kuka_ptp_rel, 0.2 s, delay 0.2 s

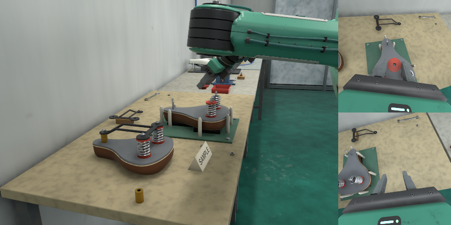R joints 97 63 -93 138 -122 80 77, 514 -245 191, 61 1 -79, 2 -100 0, 46. L joints 99 26 -99 120 -128 74 85, 571 -2 178, 64 -20 -74, -30 -95 0, 38. Torso joints 591. Base. Camera 283 1029 414, 37 -88 -31, -93 -38 -3

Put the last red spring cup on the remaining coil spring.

R: PTP_REL {A1 -0.15, A2 -0.10, A3 -0.11, A4 -0.03, A5 -0.23, A6 -0.03, A7 0.11}
L: PTP_REL {A1 -0.85, A2 -2.06, A3 0.06, A4 -0.44, A5 -0.46, A6 0.30, A7 0.50}
L: GRIP(27.9)
SET_torso({t1 1.3})
